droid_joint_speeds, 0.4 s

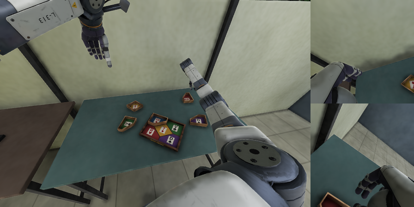R joints 60 47 -24 47 8 -106 88, 547 -677 105, 1 1 -100, -44 -90 -1, 16, tips 15 32 124, 24 62 126, 6 62 126, -10 40 66, -21 39 59. L joints 118 -6 -85 55 -101 90 -120, 615 -111 410, 0 0 -100, -100 0 0, 96, tips 15 12 123, 21 -106 124, 4 -106 125, -13 -107 122, -28 -104 102. Torso joints 599. Base. Camera 121 -45 563, 63 -40 -66, -54 -84 0

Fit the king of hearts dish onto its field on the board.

[-0.23, -0.04, 0.08, -0.07, 0.04, 0.21, 0.11, 0.83, 0.000, 0.000, 0.000, 0.000, 0.000, 0.000, 0.000, 0.000, 0.000, 0.000, 0.000, 0.000, 0.000, 0.000, 0.000, 0.00, 0.00, 0.00, 0.00, 0.00, 0.00, 0.00, 0.00, 0.000, 0.000, 0.000, 0.000, 0.000, 0.000, 0.000, 0.000, 0.000, 0.000, 0.000, 0.000, 0.000, 0.000, 0.000, 0.000, 0.000, 0.000, 0.000]
